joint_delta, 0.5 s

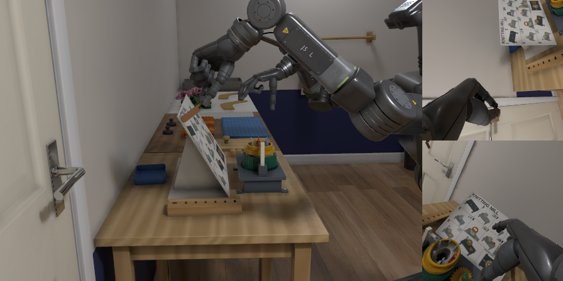R joints 86 31 -49 108 -129 81 -138, 571 -56 259, 29 21 -93, 87 36 35, 96, tips 15 -12 123, 24 106 124, 6 107 125, -10 40 66, -22 39 60. L joints 111 52 -54 58 74 -86 -49, 629 483 360, 33 38 -87, -75 66 0, 0, tips 15 -36 125, 17 -51 125, 7 -45 62, -10 -43 56, -22 -42 51. Torso joints 189. Base. Camera 422 1304 498, 22 -94 -26, -98 -22 -2

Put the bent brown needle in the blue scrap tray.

R500500500499500500500500t500500500i500501500m500500500r500500499l500500500 L500500500499500500500500t503485495i501505498m500501501r500500500l500500500 B469613379
